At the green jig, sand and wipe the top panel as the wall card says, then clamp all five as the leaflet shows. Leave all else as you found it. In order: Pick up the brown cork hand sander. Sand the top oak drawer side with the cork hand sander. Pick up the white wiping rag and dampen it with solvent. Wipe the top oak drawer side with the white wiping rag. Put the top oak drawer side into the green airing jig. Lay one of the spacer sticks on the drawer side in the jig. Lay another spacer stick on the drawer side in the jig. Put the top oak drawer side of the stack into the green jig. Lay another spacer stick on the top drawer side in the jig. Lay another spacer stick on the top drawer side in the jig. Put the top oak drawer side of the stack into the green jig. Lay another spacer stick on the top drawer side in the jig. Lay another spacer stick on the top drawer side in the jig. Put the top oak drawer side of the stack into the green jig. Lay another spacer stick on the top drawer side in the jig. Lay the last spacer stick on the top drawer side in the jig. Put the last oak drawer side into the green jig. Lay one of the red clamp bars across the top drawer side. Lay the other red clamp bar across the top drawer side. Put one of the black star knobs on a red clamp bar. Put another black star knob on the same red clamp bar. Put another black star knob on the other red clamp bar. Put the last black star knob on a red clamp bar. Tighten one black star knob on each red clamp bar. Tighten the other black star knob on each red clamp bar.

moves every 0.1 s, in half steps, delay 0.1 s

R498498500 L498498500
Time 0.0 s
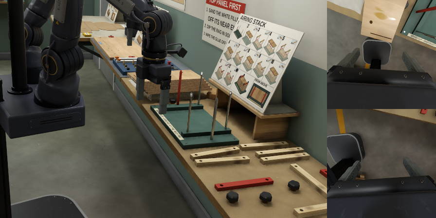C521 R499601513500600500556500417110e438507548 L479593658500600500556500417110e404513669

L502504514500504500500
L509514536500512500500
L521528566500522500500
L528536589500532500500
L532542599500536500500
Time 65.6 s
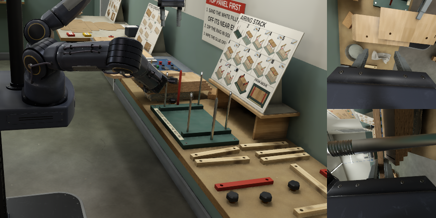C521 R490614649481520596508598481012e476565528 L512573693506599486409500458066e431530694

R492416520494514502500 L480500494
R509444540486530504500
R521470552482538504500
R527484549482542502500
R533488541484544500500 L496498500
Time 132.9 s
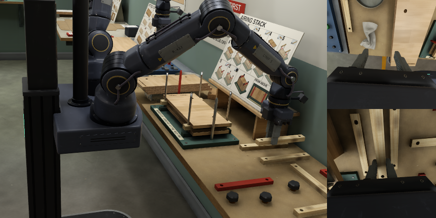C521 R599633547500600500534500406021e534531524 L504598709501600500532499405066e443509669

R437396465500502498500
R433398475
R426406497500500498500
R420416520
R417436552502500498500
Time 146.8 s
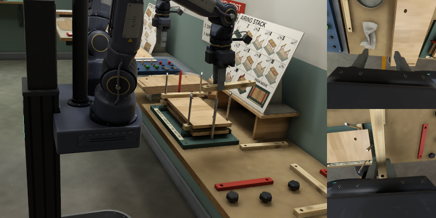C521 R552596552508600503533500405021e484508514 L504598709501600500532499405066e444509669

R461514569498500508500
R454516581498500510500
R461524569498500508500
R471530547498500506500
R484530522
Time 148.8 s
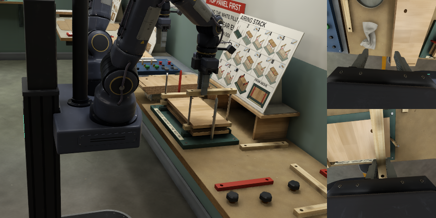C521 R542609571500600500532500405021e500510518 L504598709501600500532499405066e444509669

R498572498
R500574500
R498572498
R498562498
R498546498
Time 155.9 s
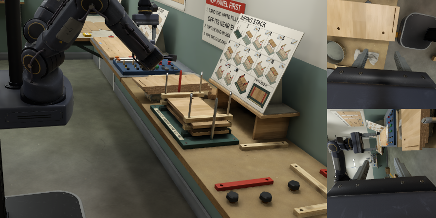C521 R490591634491518598507598483064e453528536 L488595692507598484408500460066e407518704

L534514511
L556524517
L568530521
L572532523
L566530521
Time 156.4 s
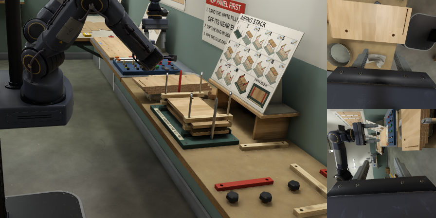C521 R491591634491518598507598483064e453528536 L500600695507598484408500460066e417524704

L552524517
L534516511
L518506506
L504500502502500500500
L498498500
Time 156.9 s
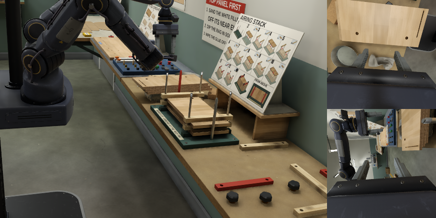C521 R490591634491518598507598483064e453528536 L511605699507598484408500460066e429534704

hold
R498502500 L500502498
R498524500 L508516490504500500500
R500552502 L518534478508500502500
R502582502 L531556465514500506500
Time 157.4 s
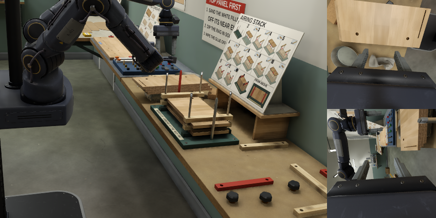C521 R490597634491518598507598483064e456532536 L513609696506599487408500460066e432536701

R504600502 L539570457516500508500
R502608500 L539572457516500506500
R500606502 L531568465514500504500
R500584502 L518558478510500502500
R500558502 L506548492
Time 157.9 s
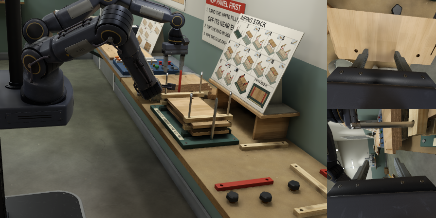C521 R492623634491517598507598483064e470552533 L522626687500600500408500460066e445549690

R498528502 L498536500
R498510502 L494526500
L480512486
R498498500 L461506471
L447506459
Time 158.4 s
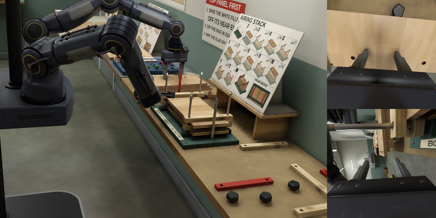C521 R492626634491518598507598483064e472556533 L520632685500600500408500460066e445550690

L441506455
L441506455
L441506455
L441506455
L441506453
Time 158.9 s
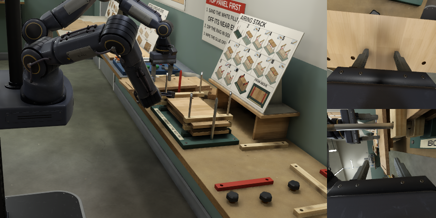C521 R492626634491518598507598483064e472555533 L507632674501600500408501460065e438538689

L445506457
L453502465
L466480479
L482454496498500500500
L480428518492500496500
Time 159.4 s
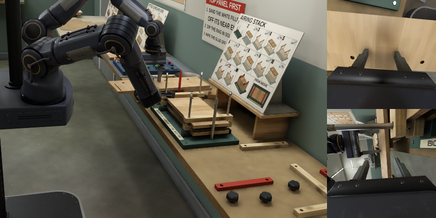C521 R492626634491518598507598483064e472555533 L496629666500600500408500460066e433530686

L469420537486500494500
L459418551484500494500
L457420551482500494500
L463434543484500494500
L471454531488500496500
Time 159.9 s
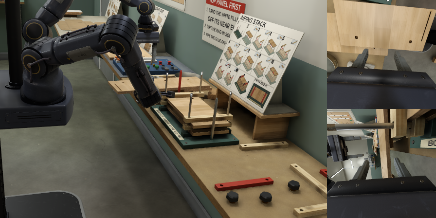C521 R492626634491518598507598483064e472555533 L487608677507599486408501460066e413518699

L484476516
hold
hold
R498504524 L498472500
R495508546500498500500 L502444504
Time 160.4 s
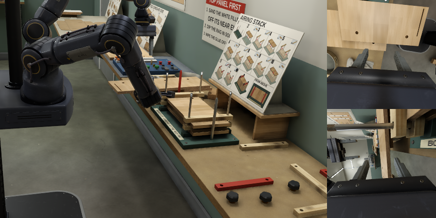C521 R492627636491518598507598483064e473556534 L485603679507598484408500460066e409517700

R493508552 L520420516500496500500
R495506544 L539416533500490500500
R495506540 L561418549502484500500
R495504534500500498460 L573430559502482502500
R496504522500500498460 L579438564502482502500
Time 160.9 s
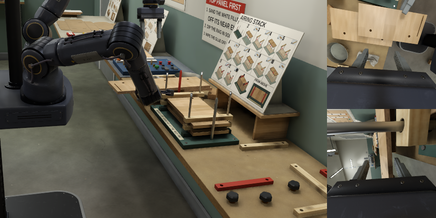C521 R491629647490518598508598483064e477561539 L495585687508599485412500453066e411518700

R498500510500500500460 L573446559502482500500
L559456549502486500500
R498498500500500500460 L539470533502490500500
R496498500500500500464 L520484518
hold
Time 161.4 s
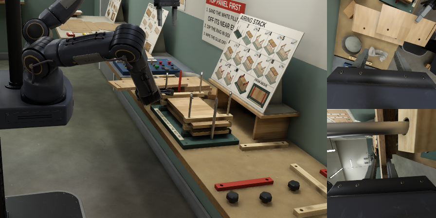C521 R491629648490518598508598483025e478562540 L511573699509599487418500442066e429530697

hold
hold
hold
hold
hold
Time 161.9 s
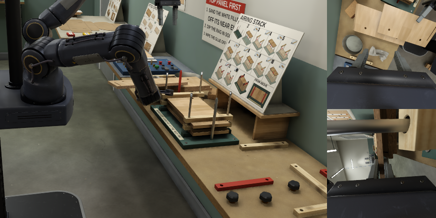C521 R491629649490516598507599484012e478563540 L511573699509599487418500442066e429530697

R498500500496500498500 L498498500
R498486500
R498460500
R494428498
R488398498
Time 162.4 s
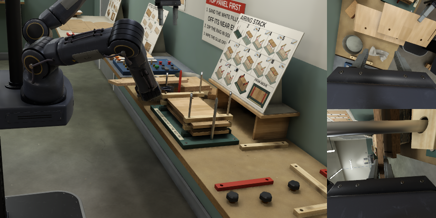C521 R491624648490519598508598481012e477559540 L511573699509599487418500442066e429531696

R486382500
R490374506502504498500
R509384528498512494500
R537404559494524490500
R554424583490534490500
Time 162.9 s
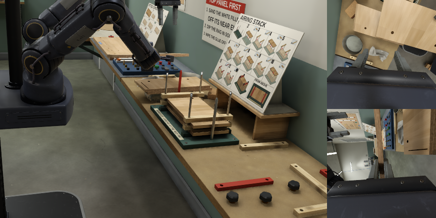C521 R491595652496522597509597478012e463535541 L511573699509599487418500442066e429531696

R554432593484542494500
R538444585478542502500
R517458572472540509500e487462568
R497478552470540515500e468450577
R489494530468540517500e465454573
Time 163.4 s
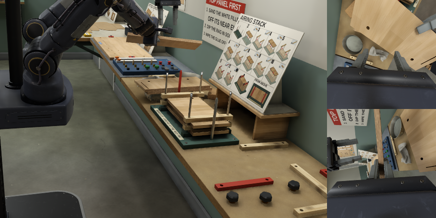C521 R501582674533546583492589454012e457522559 L511573699509599487418500442066e429530696

R488512508468540517500e473468561
R496522492470544513500
R506526480476548506500
R517528474482552500500
R531524471490552490500
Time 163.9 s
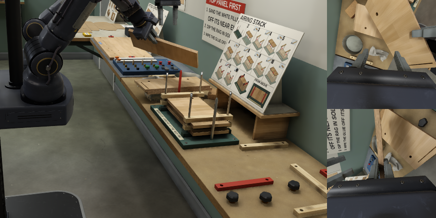C521 R500587673552567552464573443012e452516571 L511573699509599487418500442066e429530696

R541518471498552482500
R547510473507548474500
R546504479515544468500
R544498487521536464500
R540494493527530461500
